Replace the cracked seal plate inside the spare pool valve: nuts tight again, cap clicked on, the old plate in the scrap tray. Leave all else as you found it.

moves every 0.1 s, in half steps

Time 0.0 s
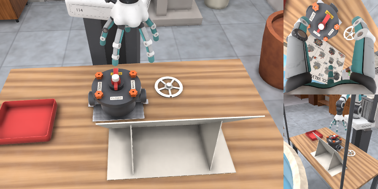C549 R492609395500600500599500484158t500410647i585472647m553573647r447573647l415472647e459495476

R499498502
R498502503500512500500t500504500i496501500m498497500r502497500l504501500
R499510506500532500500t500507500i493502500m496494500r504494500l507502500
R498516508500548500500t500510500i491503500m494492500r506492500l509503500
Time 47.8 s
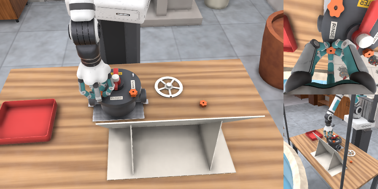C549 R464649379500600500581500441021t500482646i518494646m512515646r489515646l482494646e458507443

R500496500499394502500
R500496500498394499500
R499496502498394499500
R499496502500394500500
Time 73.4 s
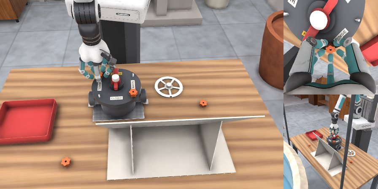C549 R461649403500600500403500523037t500473647i525492647m515522646r484521646l475492646e456500458

R498502503500604500500t500502500i498500500r501500500l501500500
R496502502500590500500t500505500i495502500m498497500r503497500l504501500
R499504502500570500500t500508500i492503500m496494500r505494500l507502500
R499502502498540499500t500505500i495502500m494491500r506492500l510503500
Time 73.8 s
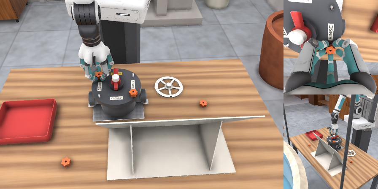C549 R461650403500600500432500574028t500479647i520494647m513519646r487518647l479493647e456500457

Rt500505500i494502500m498496500r503496500l505502500
R498498503500502500500t500500499i499500499m499498500r500500499l500500499
Rt500508496i488504494m494492495r506491494l511503494
Rt500516491i478507486m487483488r513482487l522507487
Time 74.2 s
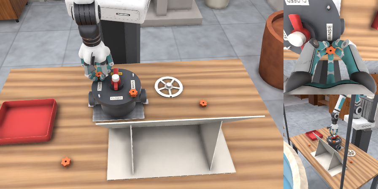C549 R461650403500600500434500575023t500480646i519494647m512516647r489515646l481494647e456500457

R499498502500496500500t500517491i477508485m487483486r513482487l523507486
R496498502500478500500t500515492i479507487m488484488r512483489l521507488
R496498502499452502500i479506487
R498498503499426502500t500516491i478506486r514483487l522507486
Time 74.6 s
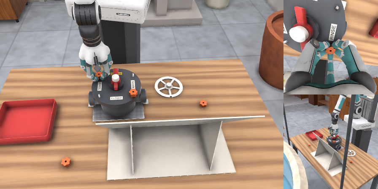C549 R461650403500600500418500558021t500481646i518495646m511515646r488514646l481494646e456501457

R499498502500406500500t500518490i475506484m486481486r516481485l525508484
R499498502500396500500t500519488i472507481m485479483r517479482l527509481
R498496503500394500500t500520488i471507481m484478482r517478482l528509481
R498496503500392500500
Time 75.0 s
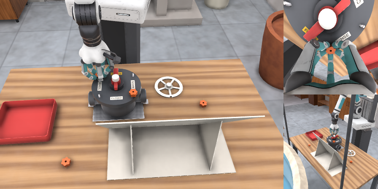C549 R461650403500600500401500486021t500482646i518495646m511515646r489514646l482494646e456501457

R496496502500392500500i471507480
R496496502500394500500
R498496503500394500500
R498496503500394500500
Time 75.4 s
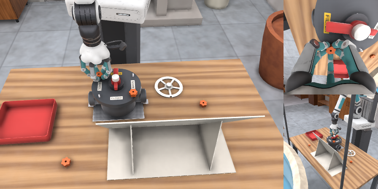C549 R461650403500600500440500420021t500482646i518495646m511515646r489514646l482494646e456500457

R498496503500394500500
R498496503500394500500
R498496503500394500500
R496496502500394500500
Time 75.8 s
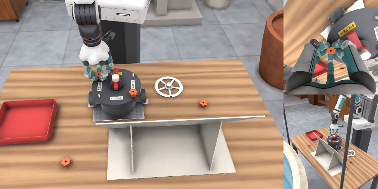C549 R461650403500600500513500401021t500482646i518495646m511515646r489514646l482494646e456500457

R496496502500394500500i471506480m483479482r517478482
R498496503500394500500
R498496503500394500500
R496496502500394500500
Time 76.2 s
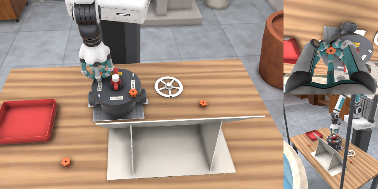C549 R461650403500600500579500439021t500482646i518495646m511515646r489515646l482494646e456500457

R496496502500394500500
R496496502500394500500
R496496502500392500500
R498496503500392500500i470505480m482479481
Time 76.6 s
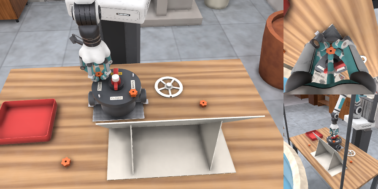C549 R461650403500600500599500513021t500482646i518495646m511515646r489515646l482494646e456501457

R498496503498394499500
R496496502498396499500t500516491i476505485m486482486r515482486l523507486
R496496502499410502500t500506497i490502496m494493496r506493496l509503496
R497496501499430502500t500499500i501500500m501500500r501500500l501500500
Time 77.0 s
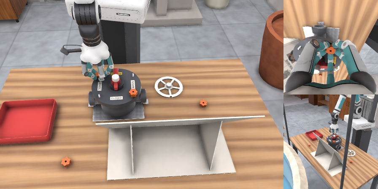C549 R461649403500600500568500574022t500481646i518495647m511516646r488515647l481494647e456500457

R497496501500460500500m501500500r500501500l500500499
R497494501500488500500m501500499l500500499
R498494503500520500500t500500499i500499499m500500499r500500499l500500499
R498492503500548500500t500497499i502498499m501501499r500501498l498500499
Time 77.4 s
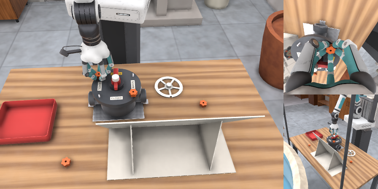C549 R461649403500600500567500574026t500479646i520495646m512517646r487517647l479493647e456500457

R499494502500576500500t500494500i506497500m503504500r498504499l495498500
R499496502500594500500t500493500i505498500m504505500r497505499
R499498502500604500500t500496501m503504501
R499498502500606500500i501499500m501501500r499502500l499500500
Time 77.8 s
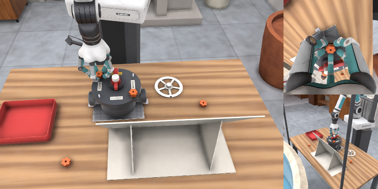C549 R461648403500600500599500514038t500473646i525493646m516522646r484521645l474492647e456500458

R499498502500606500500r500501501
R499498502498606499500r500500501
R497498501498606499500
R496498502500606500500
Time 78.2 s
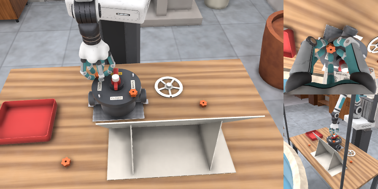C549 R461648403500600499580500440038t500473647i525492646m516521646r484522646l474492647e456500458

R498498503501606498500
R499498502501606498500
R499498502500606500500
R497500501500606500500
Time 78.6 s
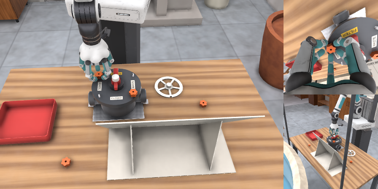C549 R461648403500600500515500401038t500473647i525492646m516521646r484522646l474492647e456500458

R499500502498606499500
R499498502498606499500
R499498502500606500500
R496498502500606500500
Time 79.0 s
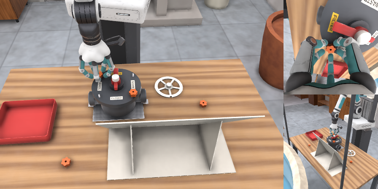C549 R461648403500600500441500419038t500473647i525492646m516521646r484522646l474492647e456500458

R497498501500606500500
R499498502500606500500
R499498502498606499500
R499498502498606499500
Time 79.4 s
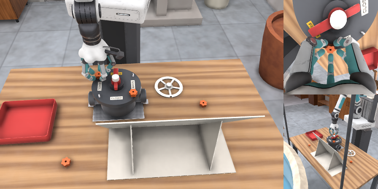C549 R461648403500600500403500474038t500473647i525492646m516521646r484522646l474492647e456500458

R498500503500606500500
R498502503500606500500
R497502501498604499500t500502500i499500500r501499500l501500500
R497502501498590499500t500505500i496501500m498497500r503496500l505501500
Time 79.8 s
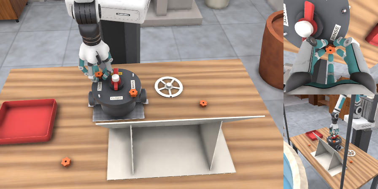C549 R461649403500600499418500557037t500474647i524492646m516521646r485521647l475492647e456500458

R498504503500570500500t500508500i493502500m496494500r505494500l508502500
R499502502500540500500t500505500i491503500m494492500r506492500l510503500
R499500502t500505500i496502500m497497500r503496500l505502500
R499498502500502500500t500500499i498501500m500501500r500499499l500500499
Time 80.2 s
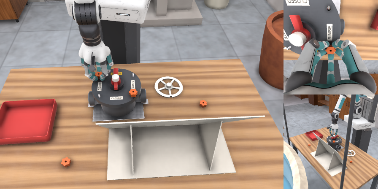C549 R461649403500600500434500575025t500480647i519494647m512517647r488517648l480494648e456500457

Rt500508496i490503495m494492495r506490494l511504494
Rt500516491i479507487m487482487r513481486l522507486
R496498502500496500500t500522487i472509479m482476480r518475479l530509479
R496498502500478500500t500520488i473509480r517475480l529509480
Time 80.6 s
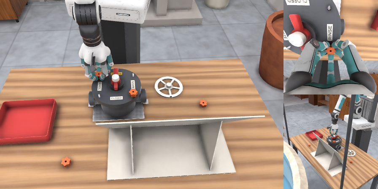C549 R461650403500600500434500575022t500481646i517495646m512515646r489516646l482494646e456500457

R496498502500452500500i473508481m483478482r517476481l528510481
R498496503500424500500l527511481
R499496502500406500500l527512481
R498496503500396500500
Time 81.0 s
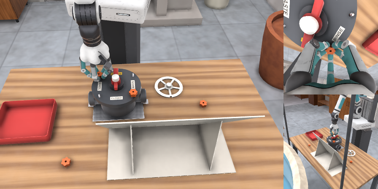C549 R461650403500600500403500525022t500482646i517496646m511515645r488515646l482493646e456501457

R498496503500394500500
R496496502500394500500
R496496502500394500500i473506481r518477481l527513481
R496496502500394500500
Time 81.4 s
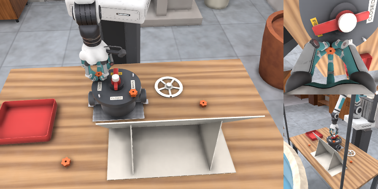C549 R461650403500600500414500449021t500482646i517495646m512515645r489515646l482493646e456500457

R496496502500394500500
R497496501500394500500
R497496501500394500500
R497496501500392500500
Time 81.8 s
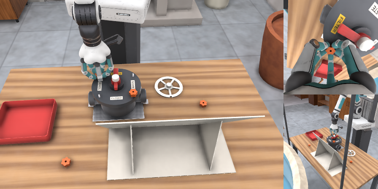C549 R461650403500600500474500403021t500482646i517495646m512515645r489515646l482493646e456500457

R497496501498392499500i473506481r518477481l526513481
R497496501498394499500
R497496501500394500500
R497496501499394502500
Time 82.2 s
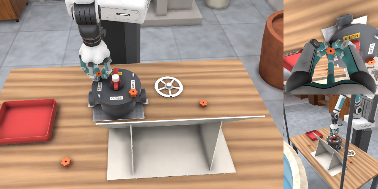C549 R461649403500600500550500414022t500482646i517495646m512515645r489515646l482494646e456500457

R497496501499394502500
R497496501498394499500i472505481m482479482l526513481
R497496501500394500500
R497496501500394500500
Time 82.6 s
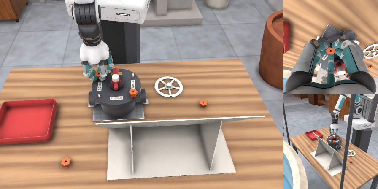C549 R461649403500600500596500474022t500482646i517495646m512515645r489516646l482494646e456500457

R498496499500394500500
R497496501500394500500
R497496501500394500500
R499496502498394499500
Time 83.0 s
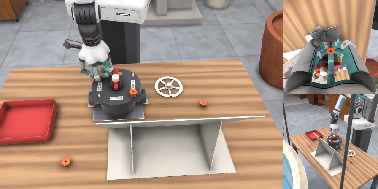C549 R461649403500600500587500549022t500482646i517495646m512515645r489516646l482494646e456500457

R499494502498410499500m481480482
R499492502500430500500
R499492502500460500500
R499496502500486500500
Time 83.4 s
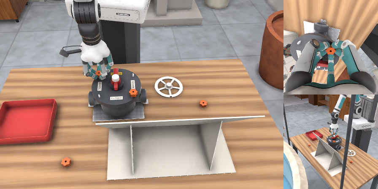C549 R461648403500600500559500581022t500482646i517495646m512515645r489516646l482494646e456500458

Rt500517490i475505483m482482484r516478483l524512483
R499498502500500500500t500513493i480503488m485487489r513483488l519510488
R498496503
R496482502500504500500m485486489r513483487
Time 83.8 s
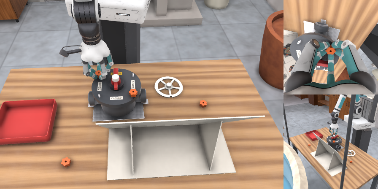C549 R461648403500600500559500581022t500482646i517495646m511516646r489516646l482494646e456500458

R493468503500512500500
R478468505500530500500
R458482512500552500500
R430504519500580500500t500514492i478503487m485484487r514481486l520511487
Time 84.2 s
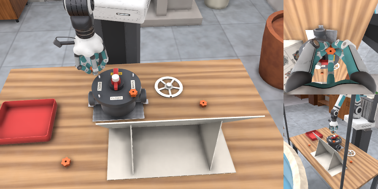C549 R455643404500600500579500561022t500482646i517495646m511516646r489516646l482494646e454498464

R412524522500602500500t500516491i476504485m483482485r516479484l523512485
R404540524500614500500t500518490i474505482m482480483r517477481l525512482
R404550524500618500500t500519489i473505481m481479482r518476480l527513481
R406558525500618500500
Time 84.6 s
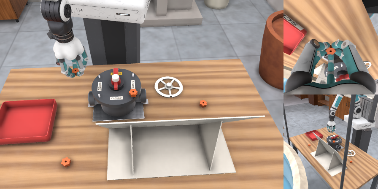C549 R435652409501600500598499482022t500482646i517495646m511516646r489516646l482494646e447500459

R409562522502618501500m481479481
R415568521501620503500
R423572519501618503500
R444572515499602502500
